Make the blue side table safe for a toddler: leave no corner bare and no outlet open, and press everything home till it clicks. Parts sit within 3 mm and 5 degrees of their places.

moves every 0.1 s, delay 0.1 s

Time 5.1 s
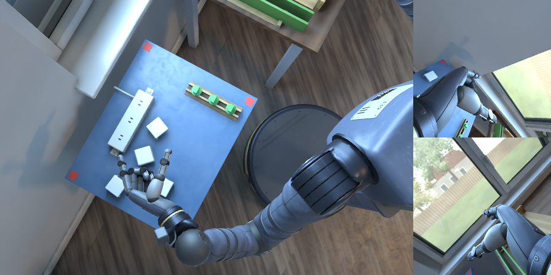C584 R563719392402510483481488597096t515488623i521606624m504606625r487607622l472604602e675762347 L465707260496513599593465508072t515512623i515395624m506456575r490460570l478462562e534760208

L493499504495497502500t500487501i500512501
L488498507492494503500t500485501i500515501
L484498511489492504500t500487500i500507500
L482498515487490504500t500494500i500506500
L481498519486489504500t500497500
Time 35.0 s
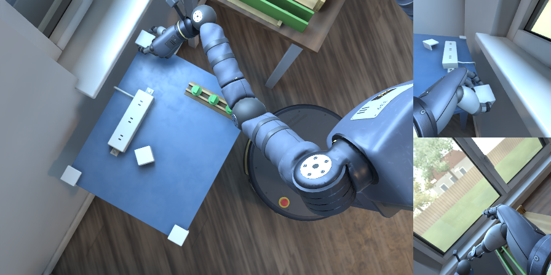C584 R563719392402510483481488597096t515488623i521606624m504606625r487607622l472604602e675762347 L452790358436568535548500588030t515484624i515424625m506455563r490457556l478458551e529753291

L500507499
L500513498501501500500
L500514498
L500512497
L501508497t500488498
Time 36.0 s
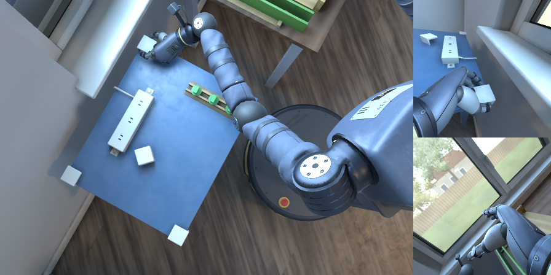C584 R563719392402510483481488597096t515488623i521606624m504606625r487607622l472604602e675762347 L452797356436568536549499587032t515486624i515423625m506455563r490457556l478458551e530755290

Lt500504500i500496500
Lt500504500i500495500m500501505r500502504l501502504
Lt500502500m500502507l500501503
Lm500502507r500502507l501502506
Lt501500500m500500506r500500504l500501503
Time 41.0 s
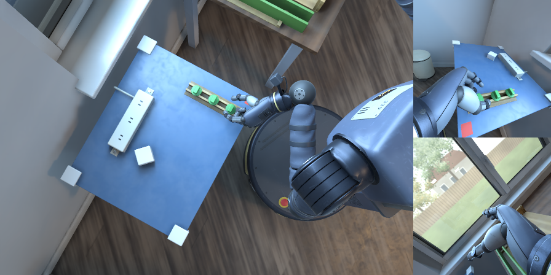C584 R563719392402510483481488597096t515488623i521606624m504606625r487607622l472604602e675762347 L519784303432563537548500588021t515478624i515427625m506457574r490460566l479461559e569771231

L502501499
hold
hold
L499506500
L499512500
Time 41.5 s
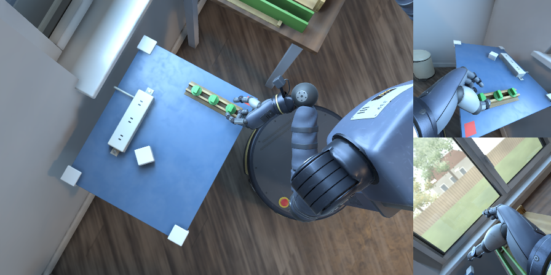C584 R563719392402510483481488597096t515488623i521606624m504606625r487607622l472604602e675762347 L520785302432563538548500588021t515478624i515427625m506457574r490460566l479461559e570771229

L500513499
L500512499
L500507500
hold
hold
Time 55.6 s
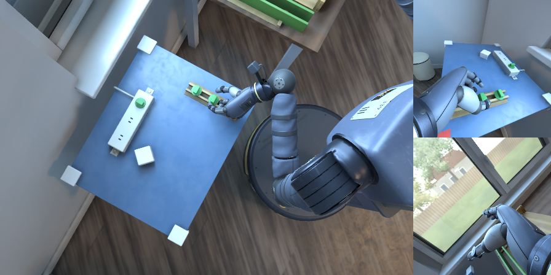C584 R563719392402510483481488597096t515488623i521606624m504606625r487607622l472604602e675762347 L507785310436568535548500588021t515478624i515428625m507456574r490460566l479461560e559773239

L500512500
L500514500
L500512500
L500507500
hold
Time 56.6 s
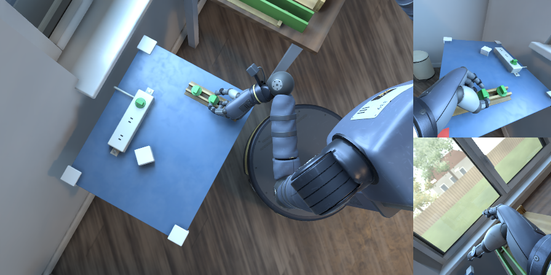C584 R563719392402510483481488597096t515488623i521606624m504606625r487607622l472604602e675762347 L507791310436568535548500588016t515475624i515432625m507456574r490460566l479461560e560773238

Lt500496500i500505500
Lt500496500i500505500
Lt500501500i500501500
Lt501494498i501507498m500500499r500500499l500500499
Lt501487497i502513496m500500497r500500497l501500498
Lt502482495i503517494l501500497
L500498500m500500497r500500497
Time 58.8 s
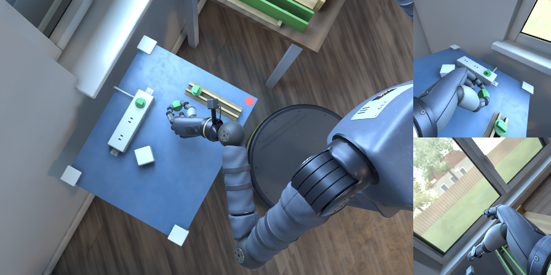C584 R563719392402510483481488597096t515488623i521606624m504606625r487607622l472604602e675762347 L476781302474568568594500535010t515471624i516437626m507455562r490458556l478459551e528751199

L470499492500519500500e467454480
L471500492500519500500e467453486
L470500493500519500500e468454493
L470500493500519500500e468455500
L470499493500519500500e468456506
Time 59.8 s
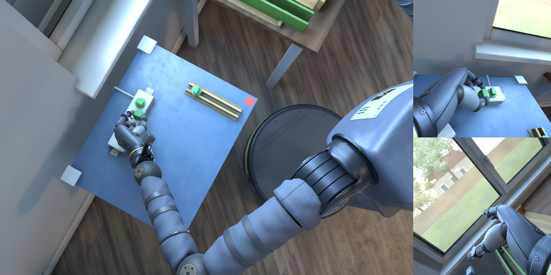C584 R563719392402510483481488597096t515488623i521606624m504606625r487607622l472604602e675762347 L447782295524568569594500467010t515471624i516437626m507455562r490458556l478459551e494707197

L486501496500510500500
L490501497500508500500
L495503499499504500500
L498503500
hold
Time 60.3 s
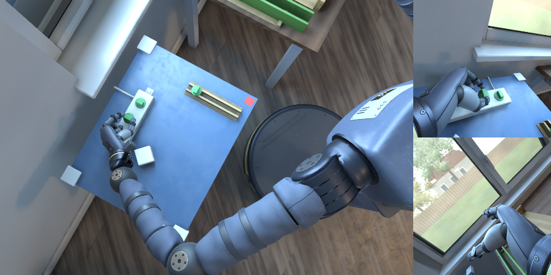C584 R563719392402511483481488597096t515488623i521606624m504606625r487607622l472604602e675762347 L440782293535568564588500453010t516471624i516437626m507455562r490457556l478459551e490707203

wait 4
L500499500
hold
hold
hold
L501501500
L501502499499500501500
L502502499
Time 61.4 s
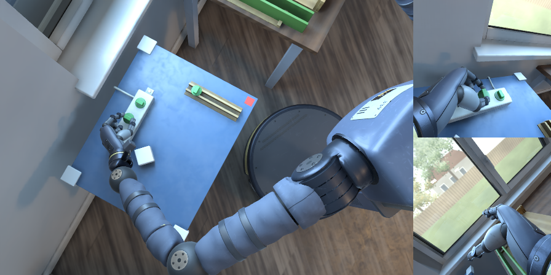C584 R563719392402510483481488597096t515488623i521606624m504606625r487607622l472604602e675762347 L440782293535569564588500453010t516471624i516437626m507455562r490457556l478459551e490707203

L501502499499500501500
L501505499
L500507500
L500508500
L500507500
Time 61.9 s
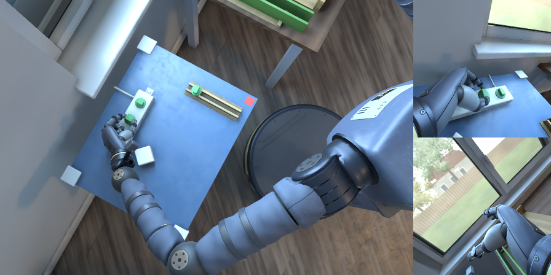C584 R563719392402510483481488597096t515488623i521606624m504606625r487607622l472604602e675762347 L440785293534570563588500453010t516471624i516437626m507455562r490457556l478459551e490708203

L501505500
hold
hold
L500508500
L500512500
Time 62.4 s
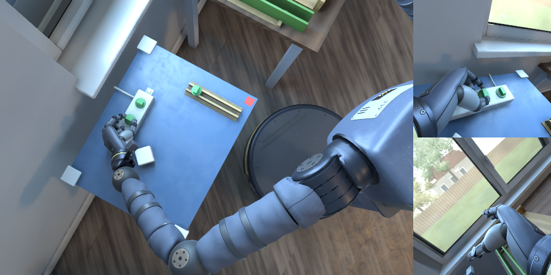C584 R563719392402510483481488597096t515488623i521606624m504606625r487607622l472604602e675762347 L440786293534570563588501453010t517471624i517437626m507455562r490457556l478459551e491710203

L501505499
L502497499t499488497i501513496
L501494500t500496499i500504499
Lt501501500i500499500
Lt502502500i500498500
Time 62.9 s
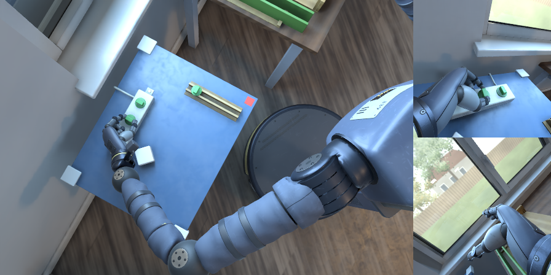C584 R562719392402511483481488597096t515488623i521606624m504606625r487607622l472604602e675762347 L440787293534570563588500453010t517471624i516437626m507455562r490457556l478459551e491710203

Lt502503500i501497500
Lt501504500i501497500
Lt499505500i500495500m500501505r500500503l500500503
Lt498503500m500502507r500501504l500501503
Lt497501500i498497499m499501508r500502507l501502506
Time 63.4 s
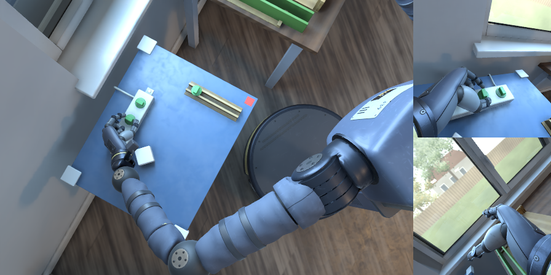C584 R563719392402510483481488597096t515488623i521606624m504606625r487607622l472604602e675762347 L440786293534570563588500453017t518476624i517432626m507455563r490457556l478459551e491709203

Lt498500500m499500506r500501504l500501504
L500499500t498503500i499497500m500500505r500499504l500500503
L500494500t499512500i500489500m500500502r500500502l500500502
L500488500i500489500m500500502r500500502
L502487499t500509500
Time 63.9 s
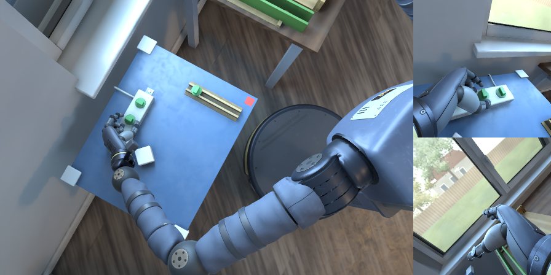C584 R563719392402510483481488597096t515488623i521606624m504606625r487607622l472604602e675762347 L440785293534570563588500453025t515481624i515425626m506457573r490458564l478460558e490708203

L505489498499500500500r500501501l501500501
L510494495498500498500r500501501
L514498492497500497500r500501501
L517500491497500497500
L516500492497501497500
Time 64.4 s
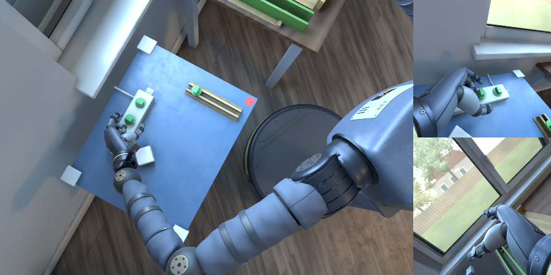C584 R563719392402510483481488597096t515488623i521606624m504606625r487607622l472604602e675762347 L444781291535571561588497453038t515490624i515417625m506456574r490460565l479460559e490701201

L511503494
L505505497499500499500
L501509499
L499513499
L499515498
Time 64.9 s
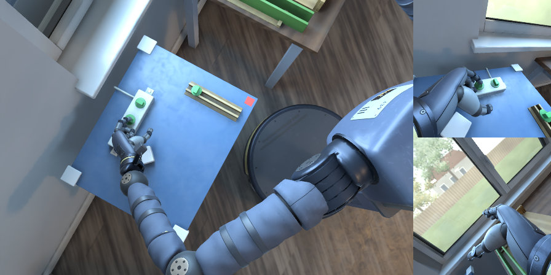C584 R563719392402510483481488597096t515488623i521606624m504606625r487607622l472604602e675762347 L449783288537572559588493453038t515490624i516418625m506456574r490460566l479460559e491698200

L501519497i498497500
L502522497
L503524497i496494501
L504526496i494492501
L504524496i493491501
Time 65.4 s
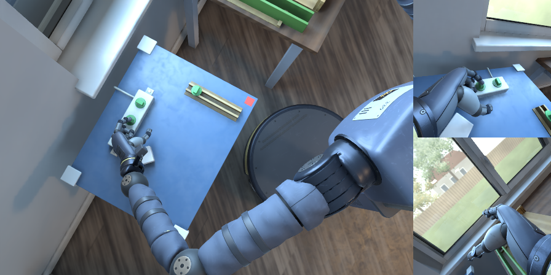C584 R564719392402510483481487597096t515488623i521606624m504606625r487607622l472604602e675762347 L447786288535571561588497453035t515490624i519422625m506456574r490460566l479460559e491703200

L505524496i492488501
Li491487500
Li490485500
Li489484499
L505522496t500495500i492497501
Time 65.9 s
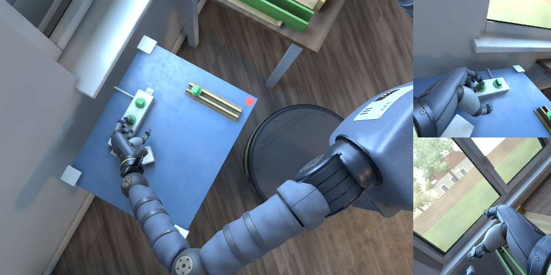C584 R564718391402510483481487597096t515488623i521606624m504606625r487607622l472604602e675762347 L447786288534570562588499453034t515490624i519424625m506456574r490460566l479460559e491705200

L505508495t500489500i495501500
L505494496t500494500i496502500
L507492499497496497500t500495500i497504500
L510494501499493498500t500499500i499501500
L512496502500492499500t500493499i501505499m500500499r500500499
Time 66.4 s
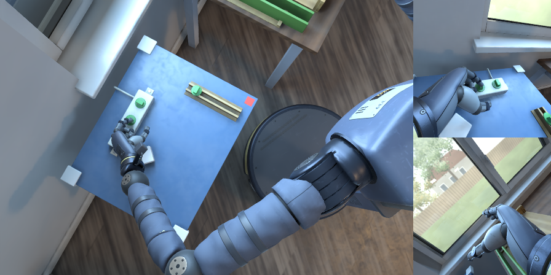C584 R562719392402511483481488597096t515488623i521606624m504606625r487607622l472604602e675762347 L448784289534571561590495456025t515481625i515426626m506456574r490460566l479460559e491698200

L509498502500493500500t500498500i500502500m500500501r500500501
L508504507500494500500t500496499i500507499m500500499r499500500e507511491
L507504509500494500500t500501500i500499500m500500501r500500501e518532483
L509502502500493499500i500499500e533549472
L510497499500492500500e550570470
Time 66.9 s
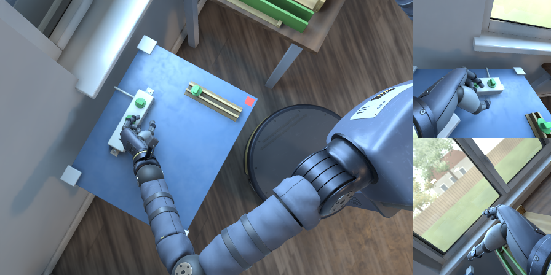C584 R562719392402511483481488597096t515488623i521606624m504606625r487607622l472604602e675762347 L453784292527571565594494467020t515478624i515429625m506457574r490460566l479460559e493701197

L510497501500492501500e557579482
L508498505500491501500e548567497
L510501507500489500500e540552506
L514501510501486501500
L519501512501483501500
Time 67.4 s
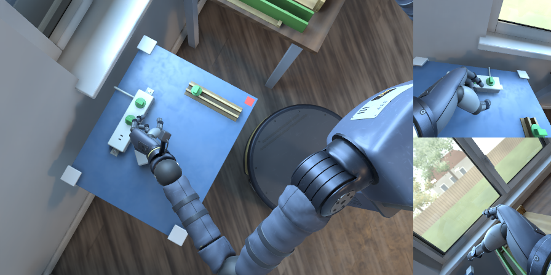C584 R563719392402511483481488597096t515488623i521606624m504606625r487607622l472604602e675762347 L458784293515571569599494484021t515478624i515428625m506457575r490460566l479460559e518735190

L520500512501481501500
L520500513500481501500
L520501513500482501500
L520501513500482501500e545531540
L520501513500481501500e538523538
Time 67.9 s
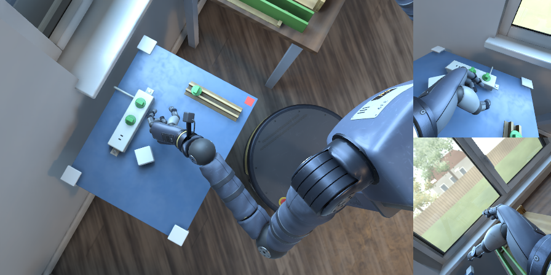C584 R563719392402511483481488597096t515488623i521606624m504606625r487607622l472604602e675762347 L468784300490570570598496518021t515478624i515428625m506457575r490460566l479460559e545761206

L520500514500481501500e532517535
L520500514500482501500e528513533
L520501513500482501500e525510531
L520500513500481502500e521507530
L519500513500481502500e516505530
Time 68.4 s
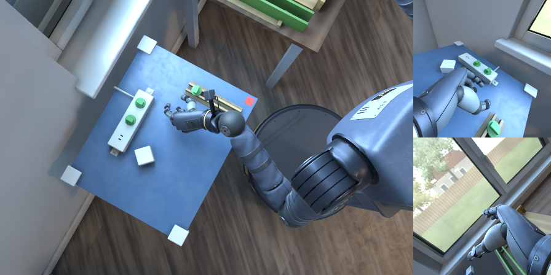C584 R563719392402510483481488597096t515488623i521606624m504606625r487607622l472604602e675762347 L478784307465570563586497551021t515478624i515428625m506457575r490460566l479460559e562770225

L519501514500482501500e511504530
L519501514499482501500e507503529
L519501514499482501500e504502530
L518500513500482501500e501502529
L516501512500484501500e496502525
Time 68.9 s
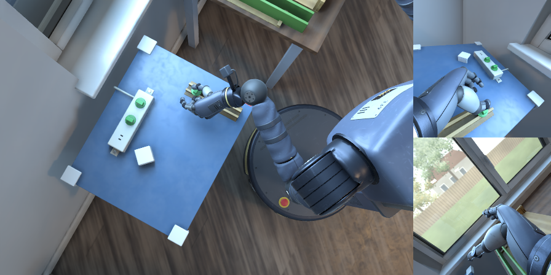C584 R563719392402510483481488597096t515488623i521606624m504606625r487607622l472604602e675762347 L488784313444569547564499577021t515478624i515428625m506457575r490460566l479460559e569772241

L514501510499487501500e493501520
L509502507499491500500e493500514
L505503504500495500500e495500508
L502503502e498500503
L501501501500499500500e499500501
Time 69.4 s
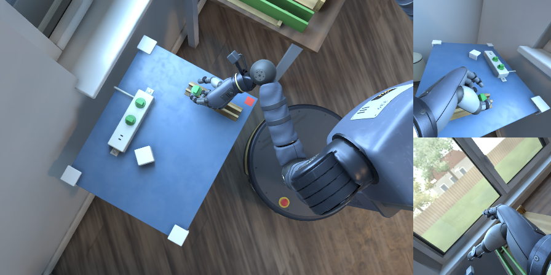C584 R563719392402510483481488597096t515488623i521606624m504606625r487607622l472604602e675762347 L493785317436568536549500587021t515478624i515428625m506457575r490460566l479460559e566773250

L500500500
hold
hold
L500506500e497501497
L500512500e493501494
L500514500e491501493
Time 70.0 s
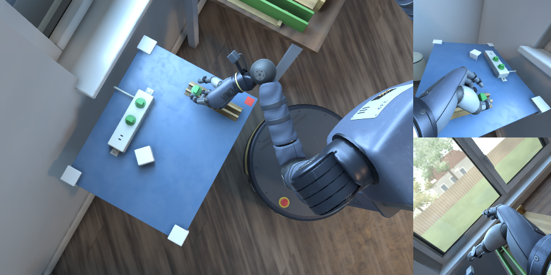C584 R563719392402510483481488597096t515488623i521606624m504606625r487607622l472604602e675762347 L493786317436568535548500588021t515478624i515428625m506457575r490460566l479460559e565773250

L500511499e492501494
L500507499
hold
hold
Lt500496500i500504500
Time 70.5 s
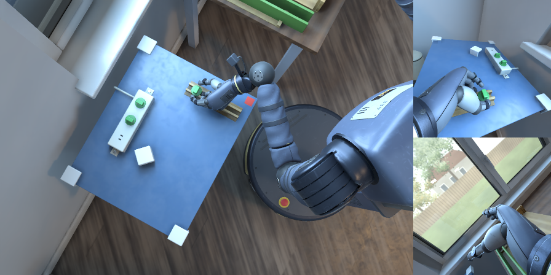C584 R563719392402510483481488597096t515488623i521606624m504606625r487607622l472604602e675762347 L493790317436568535548500588021t515478624i515428625m506457575r490460566l479460559e562773248

Li500505500
Lt500496500
Lt500497500i500505500
Lt500497500i500505500
Lt500497500i500505500
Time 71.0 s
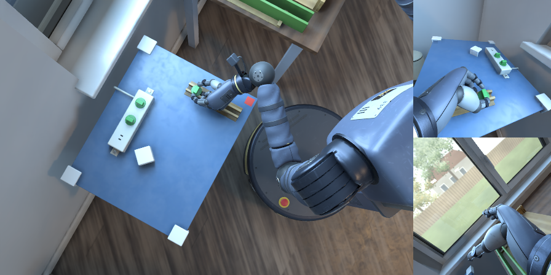C584 R563719392402510483481488597096t515488623i521606624m504606625r487607622l472604602e675762347 L493790317436568535548500588014t515474624i515434625m506457575r490460566l479460559e562773248

Lt500497500i500505500
Lt500499500i500503499
Lt500492498i501509497m500500498r500500498l500500499
Lt501485496i502514495m500500497r500500497l500500497
L500498500t501483495i502515495m500500497
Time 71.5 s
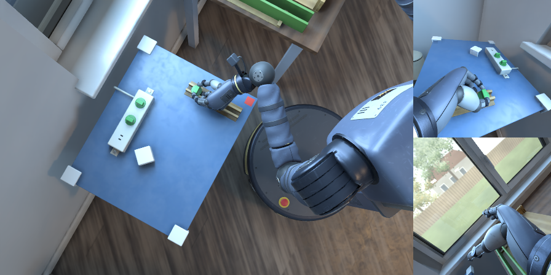C584 R563719392402510483481488597096t515488623i521606624m504606625r487607622l472604602e675762347 L493790317436568535548500588010t515472624i515438625m506456574r490460565l479460559e562773248

L500489500t502483495i503516495m500500497r500500497
L499481499500501500500m500500497r500500497l501499498e489500499
L492480495500505500500m500500497r500500497l501499498e476500487
L484484490500511500500m500500497r500500497l500499498e474499475
L478490486500515500500e473496463
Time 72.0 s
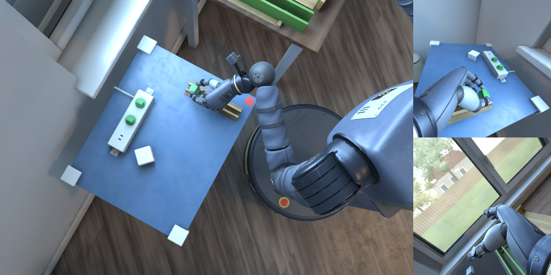C584 R563719392402510483481488597096t515488623i521606624m504606625r487607622l472604602e675762347 L491783316438568538553500585009t515471624i516438625m506456569r490460561l479459555e557773246

L475496483500518500500m500500497r500499497l500500498e470492454
L474498482500519500500e470488450
L474499482500519500500m500500497l500499498e473484450
L473499483500519500500m500500497r499499498l500499498e473479451
L473500483500519500500e472474452
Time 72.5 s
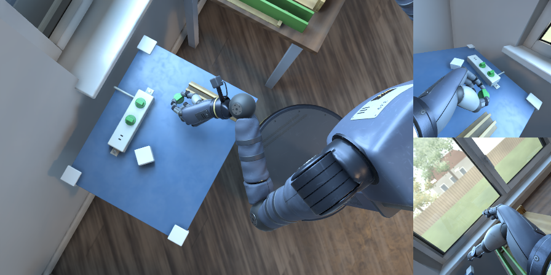C584 R563719392402510483481488597096t515488623i521606624m504606625r487607622l472604602e675762347 L478781308454568557578500563009t515471624i516438625m506456565r491459557l478459552e542768223

L473500482500519500500e472469453
L473500482500519500500m500499499r500498499e471463455
L473500483500519500500
L473500484500519500500
L473500483500519500500
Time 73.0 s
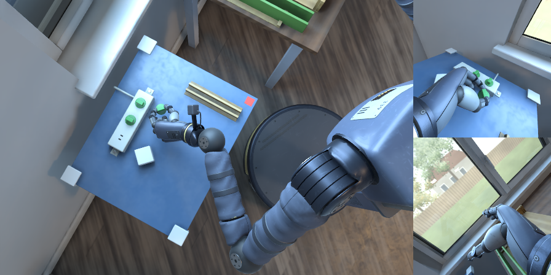C584 R563719392402510483481488597096t515488623i521606624m504606625r487607622l472604602e675762347 L464782299477568569595500531010t515471624i516438625m507455563r490457556l478458551e527751199

L473499483501519500500
L473499484501519500500e468447483
L473500485500519500500
L473500485500519500500
L473499485500519500500
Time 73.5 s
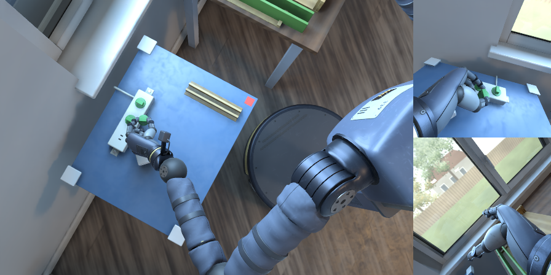C584 R563719392402510483481488597096t515488623i521606624m504606625r487607622l472604602e675762347 L450782291503568573600500496010t515471624i516438625m507455563r490457555l478458551e510724188

L473499485500519500500
L473500486500519500500
L476499488501517500500e478481520
L478498488501514500500e489500514
L484501489500512500500e495509510
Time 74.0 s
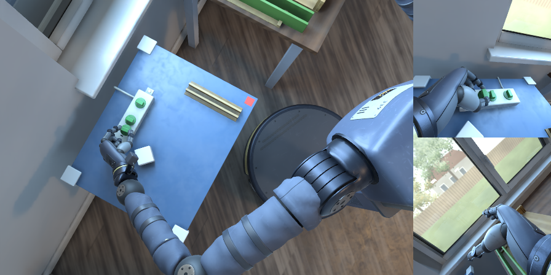C584 R563719392402511483481488597096t515488623i521606624m504606625r487607622l472604602e675762347 L437781283527568569593500463010t515471624i516438625m507455563r490457555l478458551e494704196

L488501492499510500500e496510509
L493502496499506500500e496509507
L496503499500503500500
Lt503483495
hold
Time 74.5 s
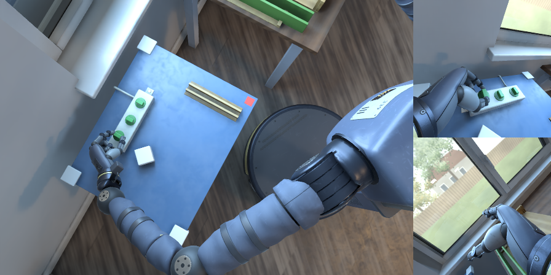C584 R563719392402511483481488597096t515488623i521606624m504606625r487607622l472604602e675762347 L432782280535568564588500452010t515471624i516438625m507455563r490457555l478458551e492708200

hold
L500500500
hold
L500502499499500500500
L501504498498501500500
L501505498
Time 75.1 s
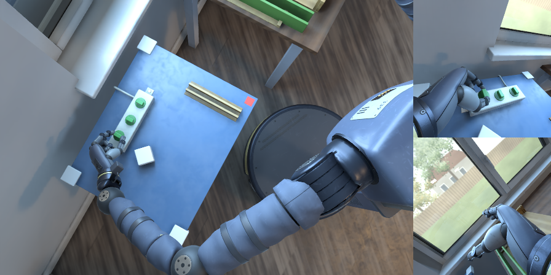C584 R563719392402510483481488597096t515488623i521606624m504606625r487607622l472604602e675762347 L432783280535568564588500452010t516471624i516438625m507455563r490457555l478458551e492709201

L500506500
L500508500
L500508500
L500506500
hold
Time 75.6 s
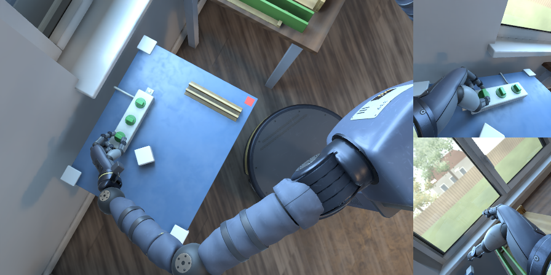C584 R563719392402510483481488597096t515488623i521606624m504606625r487607622l472604602e675762347 L432786279536569563587500451010t517471624i516438625m507455563r490457555l478458551e492711201

hold
L501509500
L501512499t499484495
L502506499
L501495500t498488497i501512496
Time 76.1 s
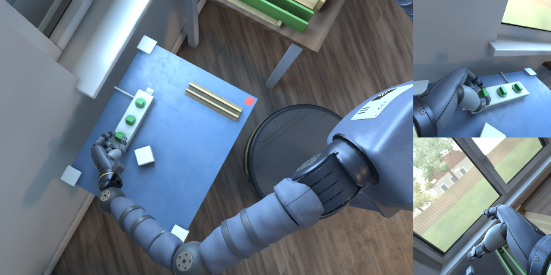C584 R563719392402510483481488597096t515488623i521606624m504606625r487607622l472604602e675762347 L432788279536569563587500451009t519471624i516438625m507455563r490457555l478458551e493714202

L501494500t500496499i500504499
Lt501501500i500499500
Lt503502500i501498500
Lt502503500i501497500
Lt501504500i500497500
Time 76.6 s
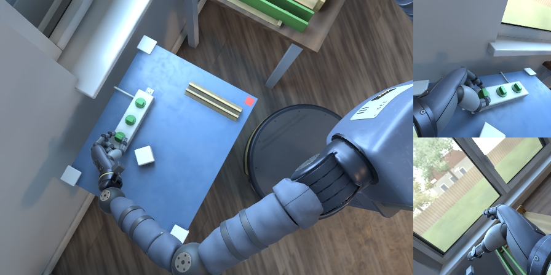C584 R563719392402511483481488597096t515488623i521606624m504606625r487607622l472604602e675762347 L433787279536569563587499451013t518473624i516435626m507455563r490457555l478458551e492712201

Lt498504500i499495500m500501505r500502504l500502504
Lm500501506r500501503l500501503
Lt497501500m500500506r500502507l501502506
Lm500500506r500501504
L500498500t499504500i500496500m500500505l500500503
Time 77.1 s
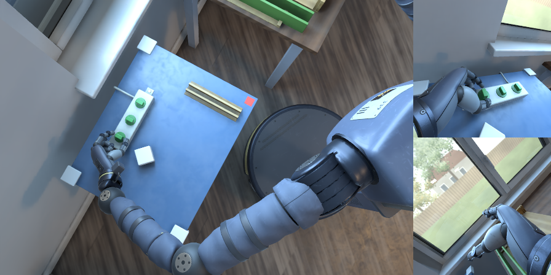C584 R563719392402510483481488597096t515488623i521606624m504606625r487607622l472604602e675762347 L433787279536569563587499451019t517477624i516430626m507456568r490459560l478460555e492712201

L500493500t499512500i499488500m500500502r500500502l500500502
L500488500i500488500m500500502r500500502l500500502
L502487499500501500500r500500502
L504489497499503500500t500504500i500497500r500500502
L507493493498508499500
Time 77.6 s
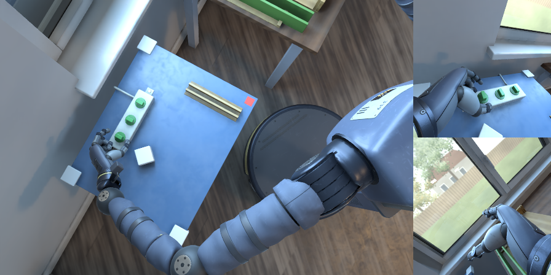C584 R563719392402510483481488597096t515488623i521606624m504606625r487607622l472604602e675762347 L433782279536569563587499451036t515488624i515418626m507456573r490459564l478461559e492708200

L511498490496512498500
L513500488496514498500
L512500488496514498500
L508503492497509499500
L503505497499504500500
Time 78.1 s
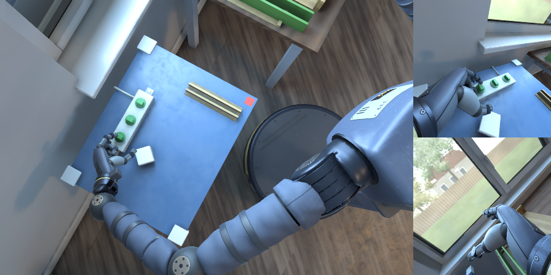C584 R563719392402510483481488597096t515488623i521606624m504606625r487607622l472604602e675762347 L439781273549571550575494434038t515490624i515417626m507456574r490459566l478461559e491705201

L501509499
L500513500
L500516499
L500519498
L501522498i497497500
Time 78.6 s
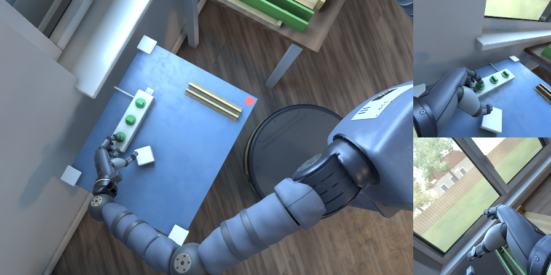C584 R563719392402510483481487597096t515488623i521606624m504606625r487607622l472604602e675762347 L439784272550572548573495432037t515490624i518419626m507456574r490459566l478461559e491709202

L501524498
L502523498i494495500
L503525497i492493500
Li491492500
Li490491499
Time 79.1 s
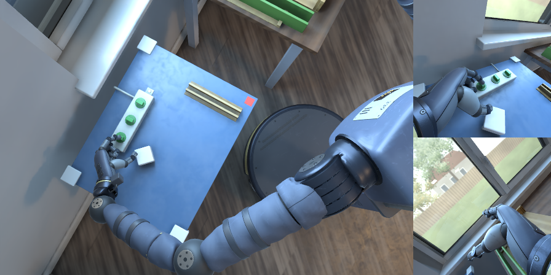C584 R564718392402510483481487597096t515488623i521606624m504606625r487607622l472604602e675762347 L438786272549571551573498432036t515490624i521421625m507456574r490459566l478461559e492714204

Li489490499
L503524498i488490499
L503521498i487488499
L502508497i486487499
L502495497i487486499
